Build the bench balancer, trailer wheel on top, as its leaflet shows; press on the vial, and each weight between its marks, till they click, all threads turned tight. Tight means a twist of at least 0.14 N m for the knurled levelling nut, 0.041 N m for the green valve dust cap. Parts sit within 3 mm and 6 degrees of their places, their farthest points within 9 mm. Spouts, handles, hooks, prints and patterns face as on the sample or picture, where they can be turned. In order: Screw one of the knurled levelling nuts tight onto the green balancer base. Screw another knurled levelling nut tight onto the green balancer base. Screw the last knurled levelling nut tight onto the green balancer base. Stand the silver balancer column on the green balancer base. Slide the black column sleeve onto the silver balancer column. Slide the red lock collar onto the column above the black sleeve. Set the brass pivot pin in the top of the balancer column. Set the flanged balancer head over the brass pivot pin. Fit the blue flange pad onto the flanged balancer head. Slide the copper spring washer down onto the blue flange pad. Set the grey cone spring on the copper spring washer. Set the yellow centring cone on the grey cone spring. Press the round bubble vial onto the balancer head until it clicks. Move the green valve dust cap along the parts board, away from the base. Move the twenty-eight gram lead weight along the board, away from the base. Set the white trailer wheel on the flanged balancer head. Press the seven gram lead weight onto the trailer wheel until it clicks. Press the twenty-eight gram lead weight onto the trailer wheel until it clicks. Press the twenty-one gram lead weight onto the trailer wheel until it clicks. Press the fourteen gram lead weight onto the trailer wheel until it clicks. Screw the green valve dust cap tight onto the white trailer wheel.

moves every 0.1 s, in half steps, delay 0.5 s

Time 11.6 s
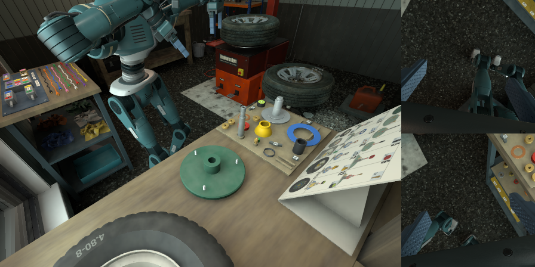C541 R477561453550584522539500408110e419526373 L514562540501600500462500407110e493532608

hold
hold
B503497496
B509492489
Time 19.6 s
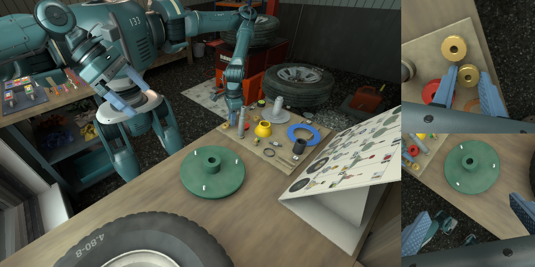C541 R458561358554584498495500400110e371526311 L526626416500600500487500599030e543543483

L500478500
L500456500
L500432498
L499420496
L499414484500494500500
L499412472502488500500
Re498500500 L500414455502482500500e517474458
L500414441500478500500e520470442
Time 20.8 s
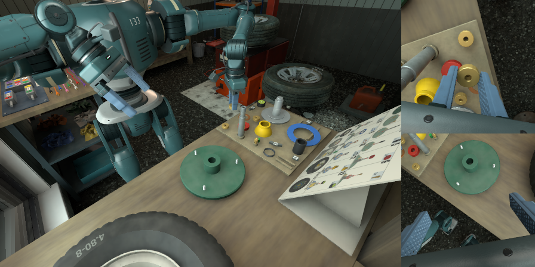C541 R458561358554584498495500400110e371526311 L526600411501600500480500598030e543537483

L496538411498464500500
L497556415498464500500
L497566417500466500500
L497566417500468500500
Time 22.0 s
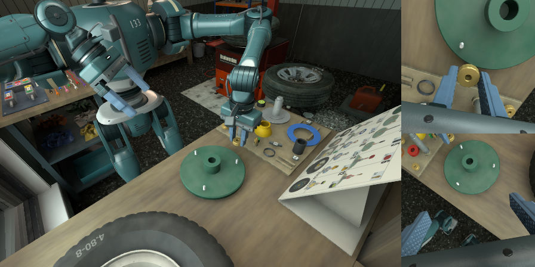C541 R458561358554584498495500400110e371526311 L524609362500600500423500563029e544538432

L500502500
L500514500
L500526498
L498528498498500500500
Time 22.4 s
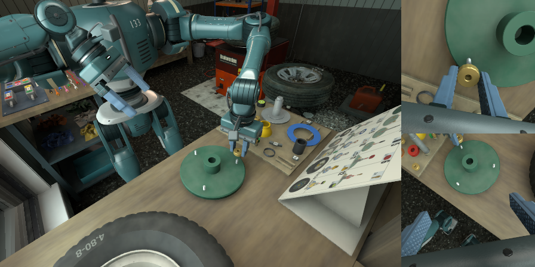C541 R458561358554584498495500400110e371526311 L524612358501600500420500560029e543540428

L498524500
L500518500
L500514500
L500512500
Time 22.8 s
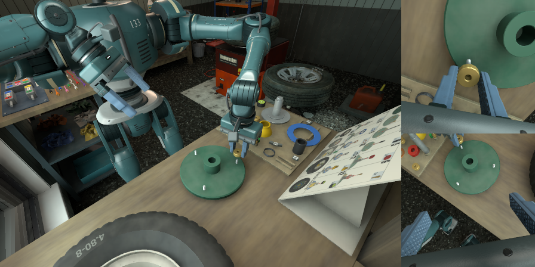C541 R458561358554584498495500400110e371526311 L524615358501600500420500560029e543541428

L500514500
L500514500
L500512500
hold
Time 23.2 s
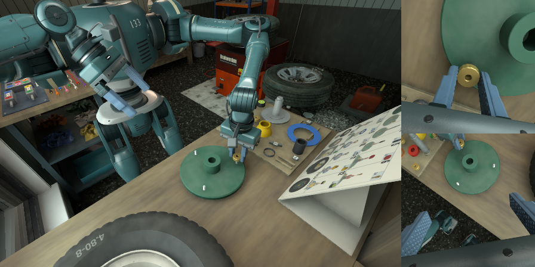C541 R458561358554584498495500400110e371526311 L523619358501600499420501560029e543543428

L500504500
hold
hold
L500504500500546500500
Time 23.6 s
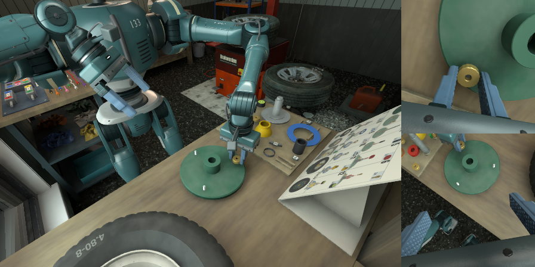C541 R458561358554584498495500400110e371526311 L523621358501600499420501560030e543545427

L500504500500590500500e500492498
L500504500500612500500
L500504500500616500500
L500504500500618500500
L500504500500616500500
L500504500500616500500
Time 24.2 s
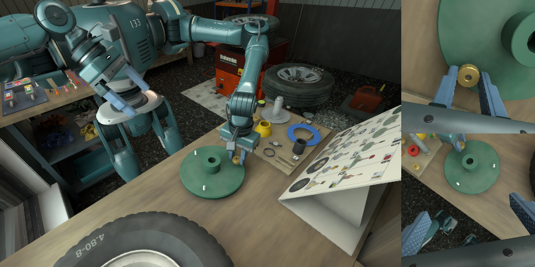C541 R458561358554584498495500400110e371526311 L523621358500600499434501575029e543544427

L500504500500616500500e500494500
L500504500500618500500
L500504502500618500500
L500504502500618500500
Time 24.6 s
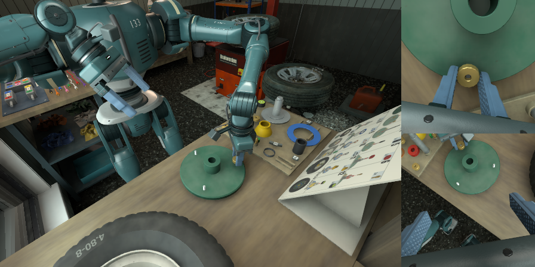C541 R458561358554584498495500400110e371526311 L523621358500600499498501600029e543544427

L500504502500616500500
L500504502500614500500
L500504502500616500500e500494500
L500504502500616500500
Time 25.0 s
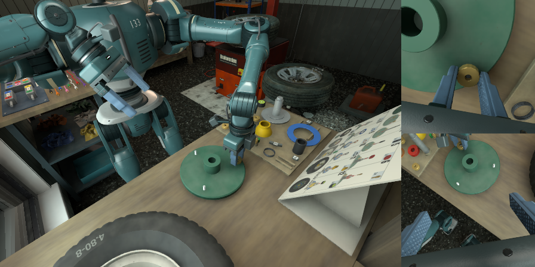C541 R458561358554584498495500400110e371526311 L523621358500600500579500561029e542543427

L500504502500616500500
L500504502500616500500
L500504502500616500500
L500504502500616500500
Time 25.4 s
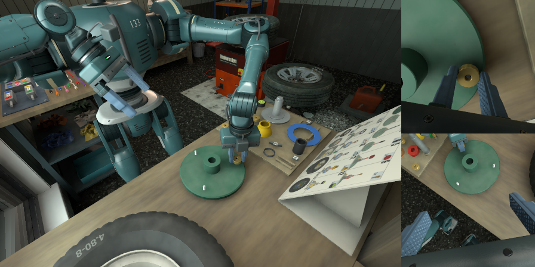C541 R458561358554584498495500400110e371526311 L523621358500600500599500484029e542543427

L502504502500616500500e500494500
L502504502500614500500
L502504500500616500500
L502504500500616498500
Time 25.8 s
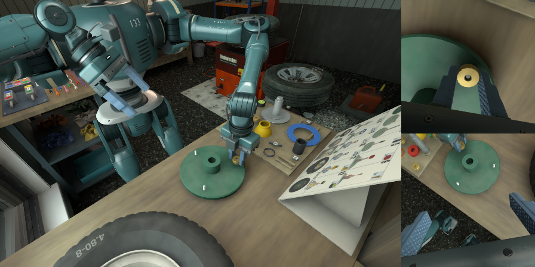C541 R458561358554584498495500400110e371526311 L523621358500600500556500417029e542543427

L502504500500616498500
L502504500500616500500
L502504500500616500500
L500504500500616500500e500494500
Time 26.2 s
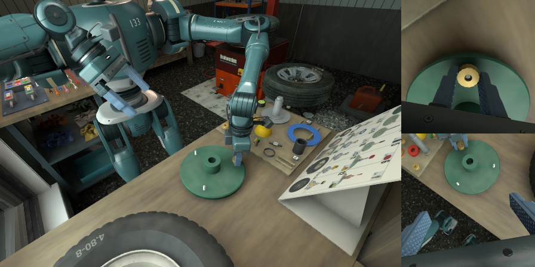C541 R458561358554584498495500400110e371526311 L523622358500600500477500403029e542542426

L500504500500608500500
L500504500500570500500
hold
hold
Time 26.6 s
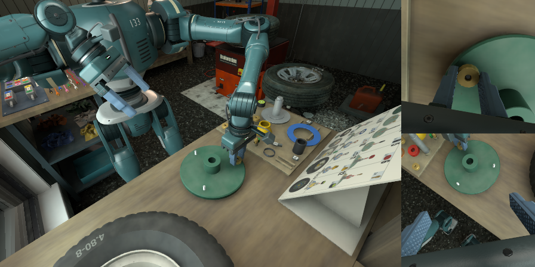C541 R458561358554584498495500400110e371526311 L523622358500600500413500451029e542543427

hold
L500504500500500500510
hold
hold
